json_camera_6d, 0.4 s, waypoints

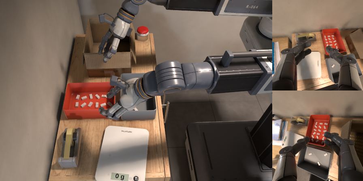R -117 -134 920, -50 79 36, -28 -54 80, 38, tips 0 -30 146, 12 25 147, -12 25 147. L -85 40 754, -68 29 68, 18 -82 54, 40, tips 0 31 146, 12 -25 147, -12 -25 147. Camera 849, 0 -63 -77
{"right": {"position": [-0.117, -0.134, 0.920], "rotation": [-0.823, -0.297, -0.485, -0.275, -0.539, 0.796], "gripper": 0.038, "thumb": [0.000, -0.030, 0.146], "index": [0.012, 0.025, 0.147], "middle": [-0.012, 0.025, 0.147]}, "left": {"position": [-0.085, 0.040, 0.754], "rotation": [-0.712, -0.488, -0.505, 0.185, -0.824, 0.536], "gripper": 0.040, "thumb": [0.000, 0.031, 0.146], "index": [0.012, -0.025, 0.147], "middle": [-0.012, -0.025, 0.147]}}

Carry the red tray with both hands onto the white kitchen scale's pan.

{"right": {"position": [-0.154, -0.072, 0.987], "rotation": [-0.916, -0.226, -0.333, -0.104, -0.667, 0.738], "gripper": 0.032, "thumb": [0.000, -0.025, 0.146], "index": [0.012, 0.024, 0.147], "middle": [-0.012, 0.024, 0.147]}, "left": {"position": [-0.176, 0.038, 0.886], "rotation": [-0.907, -0.247, -0.342, 0.003, -0.814, 0.580], "gripper": 0.031, "thumb": [0.000, 0.026, 0.146], "index": [0.012, -0.024, 0.147], "middle": [-0.012, -0.024, 0.147]}}
